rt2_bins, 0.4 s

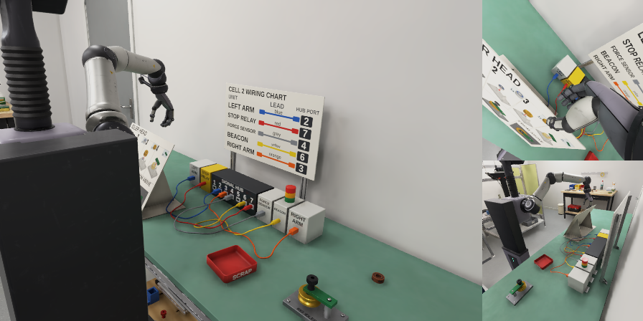R 411 -503 317, 7 45 -89, -12 -88 -45, 35, tips 12 16 105, 18 63 106, 3 63 105, -11 64 102. Base. Camera -675 166 585, 65 -69 -32, -72 -69 4

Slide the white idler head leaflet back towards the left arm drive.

0 130 131 130 135 128 131 145 128 128 128 128 128 128 128 128 128 128 128 128 128 128 128
